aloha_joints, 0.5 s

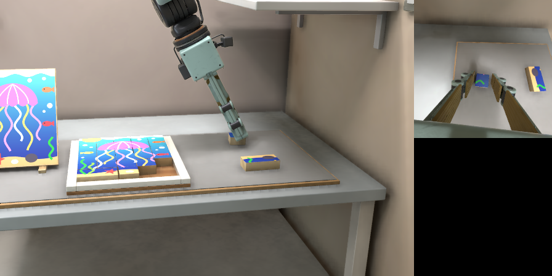R joints 26 62 70 -38 46 -82, 890 -582 795, -5 -47 -88, -99 13 -1, 52. Torso joints 76. Base. Camera -298 -250 1164, 93 -20 -31, -20 -98 2
[0.451, 1.078, 1.216, -0.668, 0.795, -1.426, 0.29, 0.076, 0.000, 0.000, 0.000]

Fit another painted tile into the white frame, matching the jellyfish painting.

[0.451, 1.081, 1.215, -0.670, 0.793, -1.424, 0.18, 0.076, 0.000, 0.000, 0.000]
